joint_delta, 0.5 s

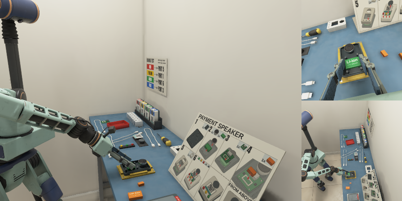R joints 57 73 65 133 -150 31 -104, 529 128 868, 58 45 -68, 62 -79 1, 51. Torso joints 367. Base. Camera 898 -671 1348, -30 93 -22, 95 31 0

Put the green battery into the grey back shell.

R500503496498495496497491 B500500500
